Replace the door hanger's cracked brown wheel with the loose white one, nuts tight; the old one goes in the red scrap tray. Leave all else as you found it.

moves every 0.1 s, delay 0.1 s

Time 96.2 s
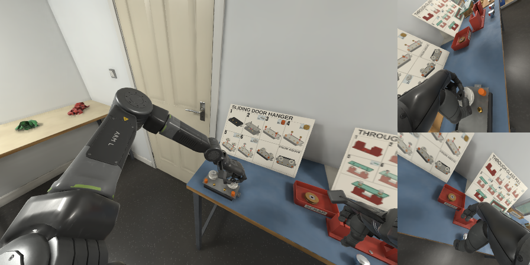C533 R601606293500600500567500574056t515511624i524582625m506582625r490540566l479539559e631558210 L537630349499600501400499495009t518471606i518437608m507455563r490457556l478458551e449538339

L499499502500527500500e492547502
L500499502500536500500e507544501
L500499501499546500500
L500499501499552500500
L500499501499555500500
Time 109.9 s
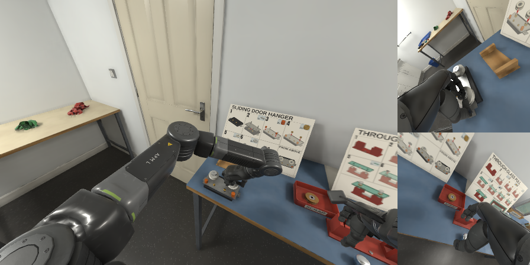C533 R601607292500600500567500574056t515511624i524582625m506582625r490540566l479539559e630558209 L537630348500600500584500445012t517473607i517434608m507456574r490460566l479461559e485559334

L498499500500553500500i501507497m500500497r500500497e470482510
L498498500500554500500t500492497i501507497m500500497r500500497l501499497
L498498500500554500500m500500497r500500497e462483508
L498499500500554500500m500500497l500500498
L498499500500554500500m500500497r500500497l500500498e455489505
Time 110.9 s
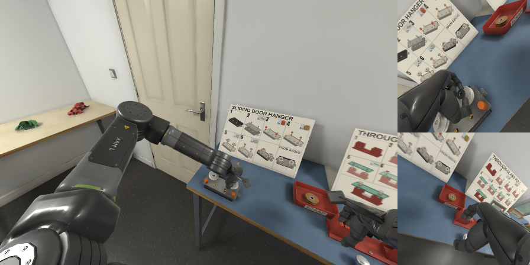C533 R601607293500600500567500574056t515511624i524582625m506582625r490540566l479539559e631558209 L537631349499600500421499438010t518471606i518435607m507456565r490459557l479459552e450545340

L499499501500526499500t499494498m500499498r499499499l500499499e504482497
L499499500500518500500
L499499501499516500500t499495498i501507497
L499499501499516500500t500494498r500499499e508490498
L500499501500516500500i501508497
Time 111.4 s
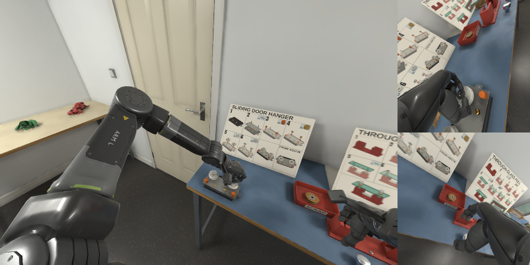C533 R601606293500600500567500574056t515511624i524582625m506582625r490540566l479539559e631558209 L537630349499600500402499480010t518471606i518435607m507455563r490458556l478458551e452534338

L500500501500518499500e480534506
L500500500500523500500e475551506
L499499500500527500500e481555504
L499499500500529500500e491549501
L499499501500536500500
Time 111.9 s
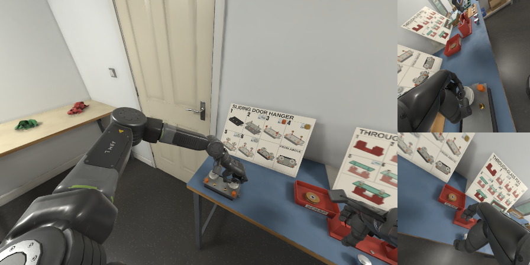C533 R601606292500600500567500574056t515511624i524582625m506582625r490540566l479539559e631558209 L537629348500600500401499516010t518471606i518436607m507455563r490457556l478458551e445550340

L499500501500545500500
L500500500499551500500
L500500499499553500500
L500500499499555501500
L500500499500555501500e562503492
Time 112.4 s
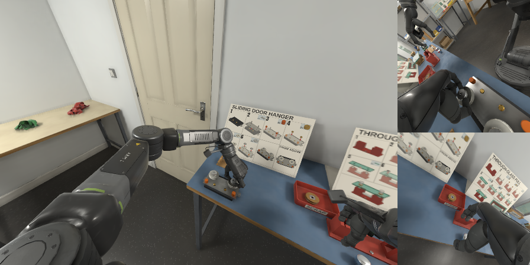C533 R601606293500600500567500574056t515511624i524582625m506582625r490540566l479539559e631558209 L537630349501600500446500584010t518471606i518436607m507455563r490457556l478458551e457565340

L500499498500554501500
L499499498500555501500e558495484
L499499498500540502500
L500499498500521502500
hold
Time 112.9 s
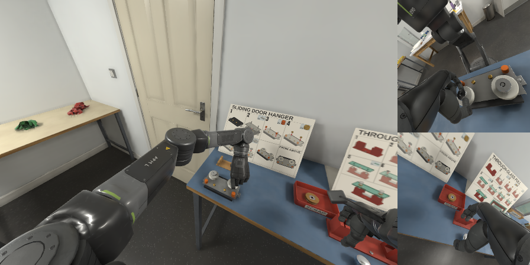C533 R601607292500600500567500574056t515511624i524582625m506582625r490540566l479539559e630558209 L537630348501600500525500597010t519471606i518436607m507455563r490457556l478458551e483565334

hold
L499499499500500500500
Lt498493497
hold
hold
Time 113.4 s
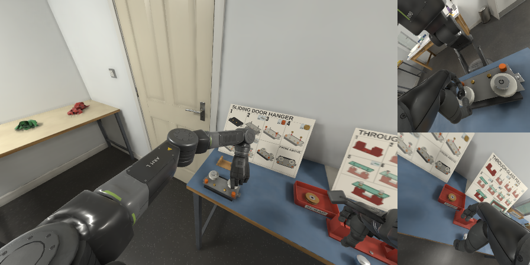C533 R601607292500600500567500574056t515511624i524582625m506582625r490540566l479539559e631558209 L537630348501600499528501596010t519471606i518436607m507455563r490457556l478458551e485565333

hold
L500499499501499501500t499496499i501504499
L500499498501497501500t500499500i500501500
L500499498501492501500t500501500i500499500
L500500499500485500500t500502500i500499500
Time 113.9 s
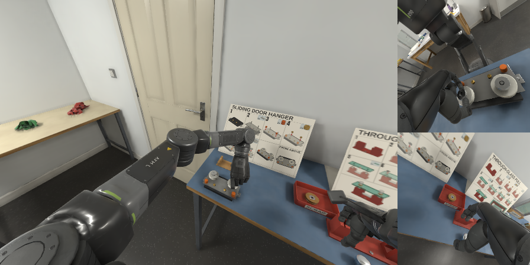C533 R601607292500600500567500574056t515511624i524582625m506582625r490540566l479539559e631558209 L537630348500600500525500597011t519472607i518435608m507455563r490457556l478458551e484565334

L499500499500469500500t500503500i500498500
L498500500501453500500e453500514
L498500500500444500500t499502500i499498500
L497499500500441500500i499498500e439496510
L497499500500441499500t499501499
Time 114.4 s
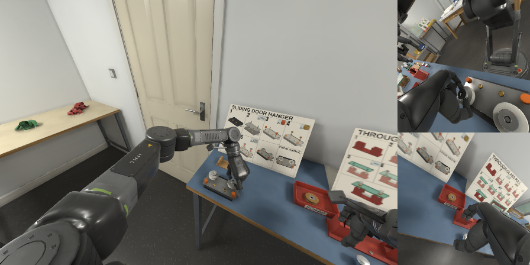C533 R601607292500600500567500574056t515511624i524582625m506582625r490540566l479539559e631558209 L538631349500600500456500590016t518475607i517433607m507455563r490457556l478458551e467565338

L498499500500443499500e448487502
L499499500500449499500t501500500m500500501r500500501e461480500
L499499499500458499500t501499500
L499499499501463499500e486471499
L499499499501467499500
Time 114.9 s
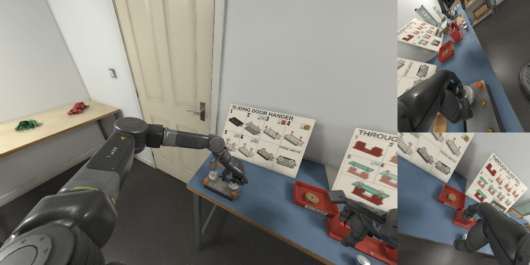C533 R601606293500600500567500574056t515511624i524582625m506582625r490540566l479539559e631558209 L537631349499600500403499522016t518475606i517432607m507455563r490458557l478458551e445558340

L499499499500472499500
L499499499499475500500l500500501e501483499
L499499499500475500500e499500500
L500499499500473500500m500501501r500501501e493517500
L499499499500465500500t499500500m500501505r500502503l500500501e492529500
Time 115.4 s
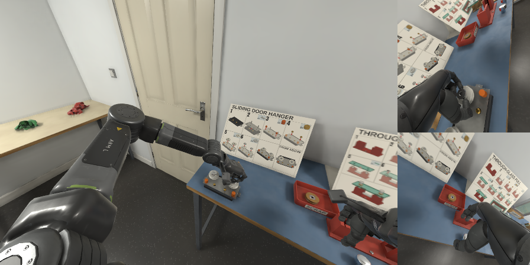C533 R601606292500600500567500574056t515511624i524582625m506582625r490540566l479539559e631557209 L537629348500600500403500474016t518475606i517432607m507455564r490457557l478458552e443546339

L499498501501459499500l500500501
L499501501501453499500l500500501
L500498501501448500500r500500502l500500501e528513503
L500498500500444500500m500500501l500500501
L500498499500442500500m500500502r500500502l500500502e547510500
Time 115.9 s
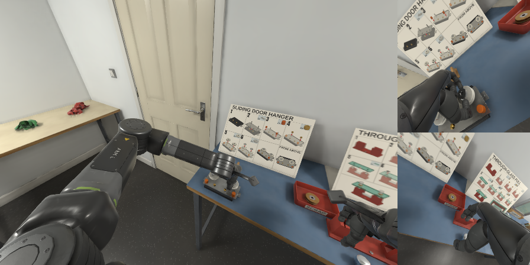C533 R601606293500600500567500574056t515511624i524582625m506582625r490540566l479539559e631558209 L537630349500600499451500413015t517475606i517432607m507456568r490459560l478458553e447559340

L499499498500441500500m500500504r500500502l501502503
L499499498501442501500r500500502l501502503
L498500498500441502500r500500502e550512490
L498500498499442501500r500500502l501501502e550495489
L499499498499442501500m500500501r500500502l500500502e547482488
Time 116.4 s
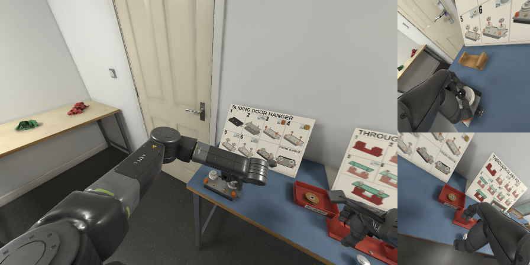C533 R601607293500600500567500574056t515511624i524582625m506582625r490540566l479539559e631558209 L537631349501600500550500414016t517475606i517432607m507456572r490459563l478460557e470566338

L499498499500441501500e541488487
L499498499500454501500r500500501l500500501e529497489
L499499498499476500500m500500501
Lr500500501l501500501
L498499499500500500500
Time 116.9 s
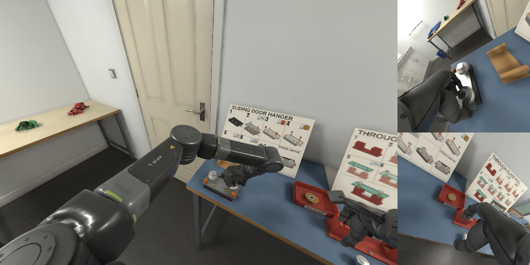C533 R601607293500600500567500574056t515511624i524582625m506582625r490540566l479539559e630558209 L537631348500600500595500470015t517475606i517432607m507456574r490460565l478461559e487561333

hold
L499499500500501500500t500495500i501505500
hold
L499499500500503500500
L499499500500505500500t500500499i500501499
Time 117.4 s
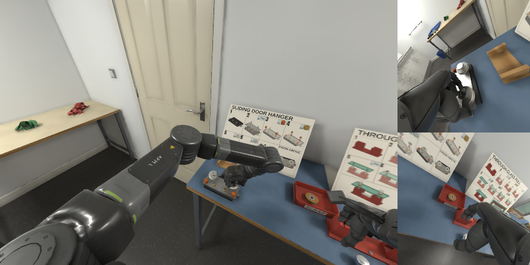C533 R601607293500600500567500574056t515511624i524582625m506582625r490540566l479539559e631558209 L537631348500600500595500469012t517472606i518434608m507456574r490459566l479460559e487562333

L498499500500517500500t500497499i500504498m500500498r500500498l500500498
L498499500500535500500t500494498i501507497m500500497r500500497
L499499500500548500500i501507497l500500497e477483510
L499499500500552500500t500492497i501508497m500500497r500500497
L499499500500553500500m500500497r500500497l501499498e468481510
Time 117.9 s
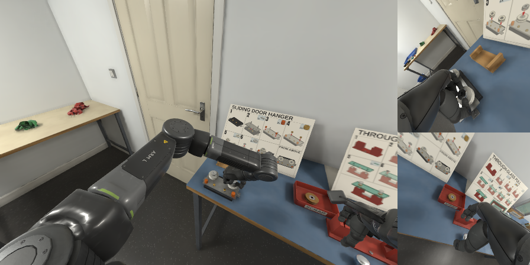C533 R601607292500600500567500574056t515511624i524582625m506582625r490540566l479539559e631558209 L537630348500600500565500424011t517471606i518435607m507456571r490460563l479460557e481557336

L499499500500554500500m500500497l501499498
L499499500500553500500m500500497r500500497l501499498
L499499500500553500500t501493498m500500497l500500498e456487506
L499499500499554500500
L499499500499553500500m500500497r500499497l500500498e458489501
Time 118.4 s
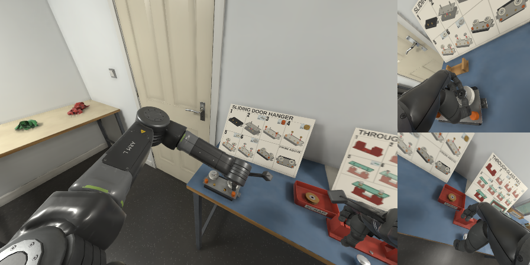C533 R601606293500600500567500574056t515511624i524582625m506582625r490540566l479539559e631558209 L537630349499600500475500403010t517471606i518435607m507456566r490460559l479459554e462550340

L499499500500552500500
Re500501500 L500499499500551500500e475485497
L500500498499545500500t500493497m500499498r499499499l500499499
L500499499499533499500
L500499499499523499500e507480497
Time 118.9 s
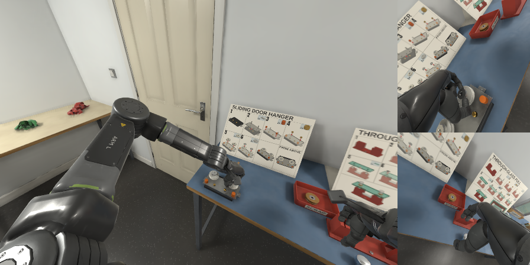C533 R601606293500600500567500574056t515511624i524582625m506582625r490540566l479539559e631558209 L537630349499600500410499456010t518471606i518435607m507455563r490458557l479459552e448542339

L499500499500518500500r500499499
L499499499500517500500e508489498
L500499500500517500500
L500500500500519500500e484526504
L500499499500523500500e479546505
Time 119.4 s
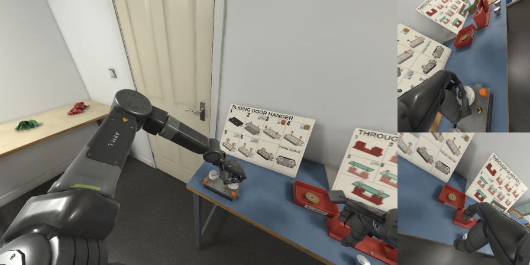C533 R601606293500600500567500574056t515511624i524582625m506582625r490540566l479539559e631558209 L537630349499600500401499488011t518471606i518435607m507455562r490457556l478458551e450536338

L500499499500526500500e481550503
L500499499500528500500e492547501
L500499499500534500500e502543499
L499500499500543500500
L499500499500550500500
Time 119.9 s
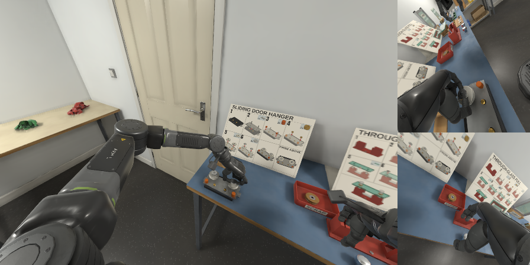C533 R601606293500600500567500574056t515511624i524582625m506582625r490540566l479539559e631558209 L537630349499600500408500539011t518471606i518435607m507455562r490457556l478458551e444559339

L500500499500554500500
L499500499500555500500e555506497
L499499499500554500500
L499499499501554501500e560496489
L499499499501554501500
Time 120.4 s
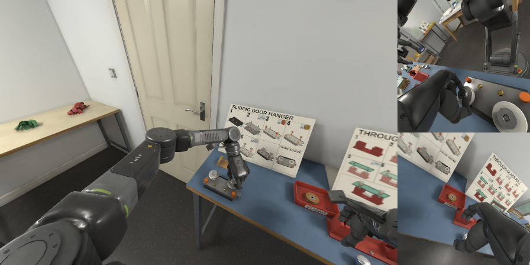C533 R601606292500600500567500574056t515511624i524582625m506582625r490540566l479539559e631558209 L537630348501600499478501598011t518471606i518435607m507455562r490457556l478458551e467566338

L498499499501544501500
L498499499500524501500
hold
hold
hold
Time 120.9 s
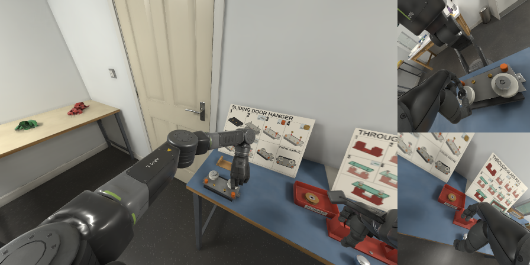C533 R601607292500600500567500574056t515511624i524582625m506582625r490540566l479539559e630558209 L537631348501600498528501596011t518471606i518435607m507455562r490457556l478458551e484566333

L498499500502499501500t500496499i501504499
L498499500502497501500t500499500i500501500
L498499500501493500500t500501500i500499500e495497503
L498499500501486500500t500502500i500498500
L498500500501469500500t500502500
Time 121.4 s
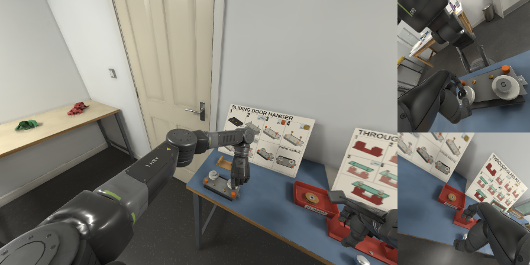C533 R601606292500600500567500574056t515511624i524582625m506582625r490540566l479539559e630558209 L537630348500600499521501598012t518472607i517434608m507455562r490457556l478458551e483565334

L498500501501452499500t500502500i500498500e453501515
L498500501500443499500t500502499
L498499501500441499500i499498500e439496510
L498499500500441499500
L499499500501442499500i499498500
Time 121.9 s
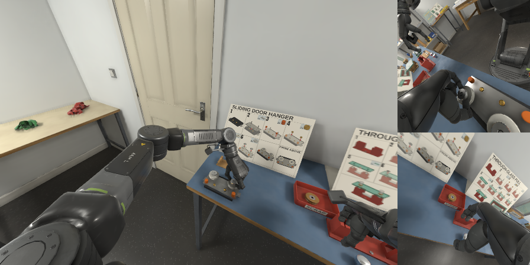C533 R601606292500600500567500574056t515511624i524582625m506582625r490540566l479539559e631558209 L538630349499600500438500579016t518475606i517432607m507455562r490457556l478458551e461565339

L499499500501450499500t500499500e462480500
L499499500500458499500
L499499500500463499500t499500501m500501511r500502510l501503508e486469499
L500499499501467499500t499500501i500500501r500502509l501502508
L499499499501472499500i500500501
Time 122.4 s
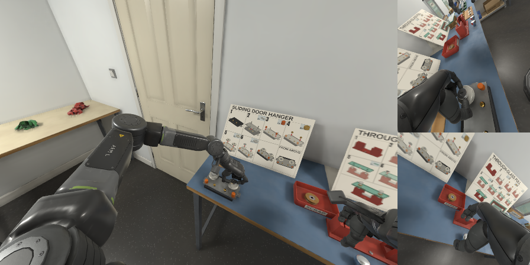C533 R601607293500600500567500574056t515511624i524582625m506582625r490540566l479539559e631559209 L537631349499600500401499510016t517475606i517431607m507456568r490459561l479460555e444555340

L499499498500474499500m499500504l500500502e500485499
L499499498499475500500i500500501r500500501l500500501e497502500
Re500500500 L499499499500473500500e492518500
L499499500500466500500e493528500
L499499501501459499500
